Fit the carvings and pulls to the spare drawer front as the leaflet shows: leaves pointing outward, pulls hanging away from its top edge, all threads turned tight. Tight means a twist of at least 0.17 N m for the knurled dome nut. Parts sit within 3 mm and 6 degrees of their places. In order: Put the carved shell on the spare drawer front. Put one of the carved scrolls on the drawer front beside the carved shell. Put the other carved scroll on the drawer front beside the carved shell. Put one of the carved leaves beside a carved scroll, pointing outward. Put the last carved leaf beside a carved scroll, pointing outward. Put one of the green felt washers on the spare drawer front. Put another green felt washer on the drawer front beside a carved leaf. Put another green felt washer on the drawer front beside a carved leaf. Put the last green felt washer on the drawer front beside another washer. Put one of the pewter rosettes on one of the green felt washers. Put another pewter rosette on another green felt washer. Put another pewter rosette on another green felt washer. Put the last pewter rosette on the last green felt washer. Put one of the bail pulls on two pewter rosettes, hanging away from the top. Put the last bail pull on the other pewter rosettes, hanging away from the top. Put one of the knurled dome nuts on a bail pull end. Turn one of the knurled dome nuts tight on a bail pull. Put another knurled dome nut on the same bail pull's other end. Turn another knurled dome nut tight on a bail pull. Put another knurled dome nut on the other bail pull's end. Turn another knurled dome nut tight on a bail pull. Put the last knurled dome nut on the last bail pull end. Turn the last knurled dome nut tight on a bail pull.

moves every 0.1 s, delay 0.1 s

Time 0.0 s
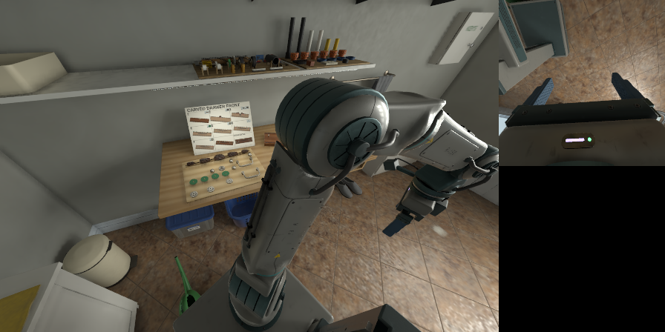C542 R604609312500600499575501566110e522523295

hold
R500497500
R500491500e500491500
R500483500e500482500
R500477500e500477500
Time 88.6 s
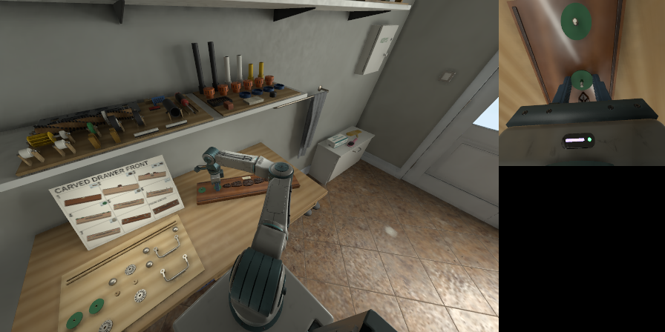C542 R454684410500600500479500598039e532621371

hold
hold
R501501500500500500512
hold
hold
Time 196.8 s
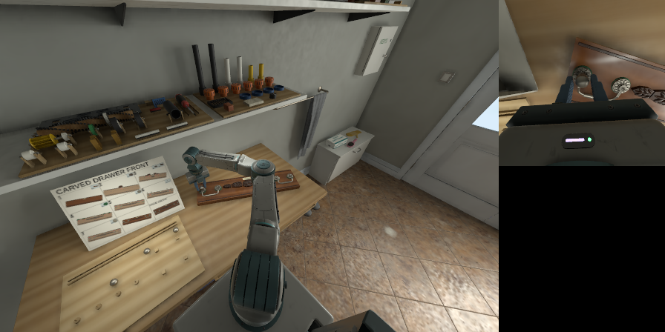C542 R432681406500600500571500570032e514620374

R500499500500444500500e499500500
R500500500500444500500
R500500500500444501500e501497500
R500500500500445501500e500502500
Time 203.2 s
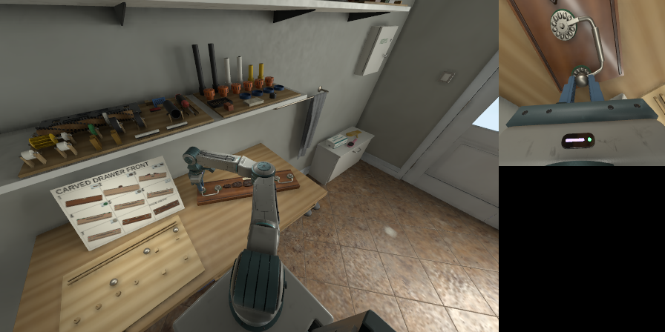C542 R433681406500600500498500400023e514623374

R500498500500500500509
hold
hold
R500501500500494500500
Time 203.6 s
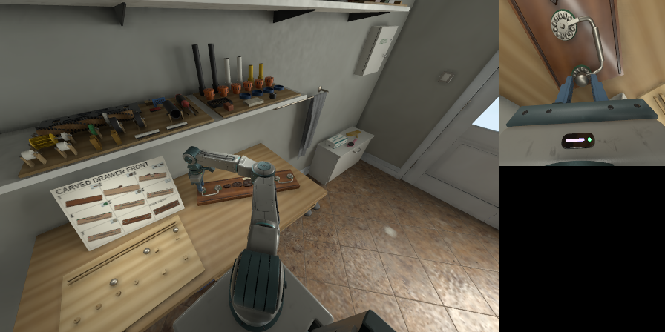C542 R433680406499600500498500400032e514623374

R500501500500473500500e499502500
R500500500500454500500
R500500500500446500500e500498500
R501500500500444500500
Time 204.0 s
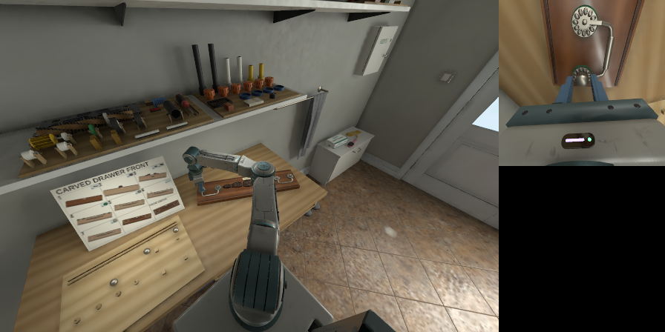C542 R433680406500600500552500414032e514622374

R500500500500444500500e500498500
R500499500500445501500
R500500500500445501500e501499500
R500499500500444500500e499500500
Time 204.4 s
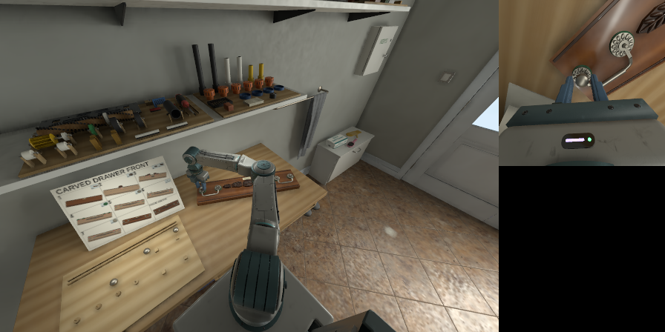C542 R433680406499600500598501479032e514621374

R500500500500444500500
R500500500500444500500e500498500
R501500500500445500500
R500500500500445500500e499501500
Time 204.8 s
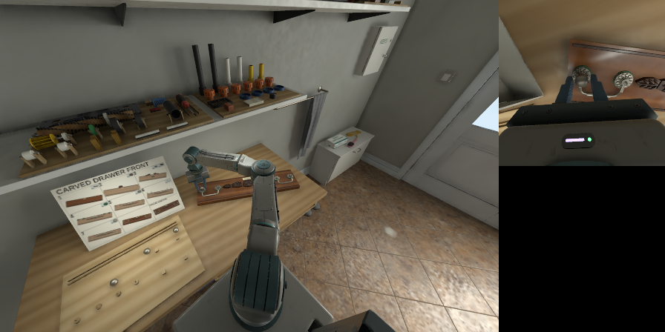C542 R433680406500600500587500550032e514620374

R499499500500444501500
R500500500500444501500e501498500
R501500500500445500500e500500500
R500500500500445500500
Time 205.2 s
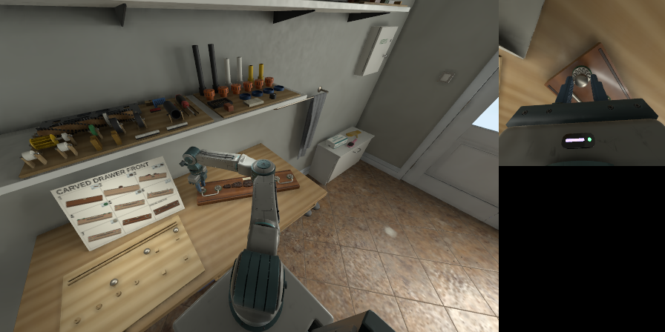C542 R433680406500600500513500599032e514620374

R499500500500444500500e499498500
R500500500500444501500
R500500500500444501500e501499500
R500499500501445501500e501500500
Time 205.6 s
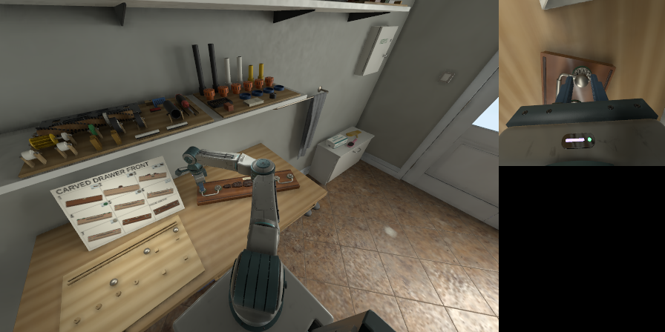C542 R433680406500600499444500583032e514619374

R500500500500445500500e499500500
R500500500500444500500e499500500
R500500500500444501500
R500499500500445501500e501498500
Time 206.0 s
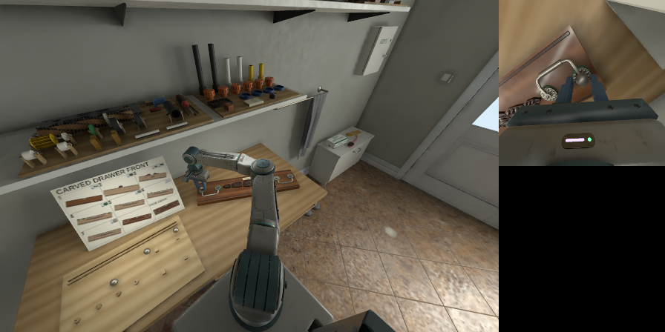C542 R433681406500600499400500505032e514619374

R500499500500445501500e500501500
R500500500500444500500
R500500500501444501500e501500500
R500500500500451501500
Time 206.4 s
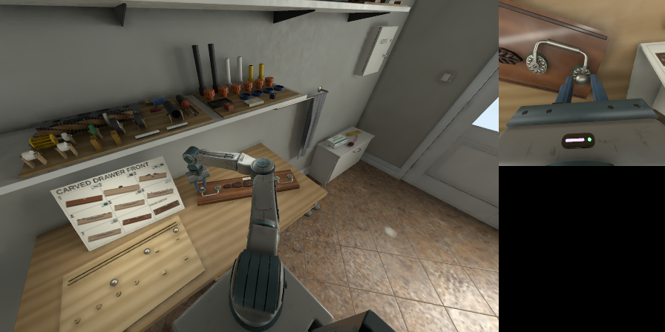C542 R433680406500600500428500430032e514618374

R500501500500472500500
R500500500500491500500
hold
hold
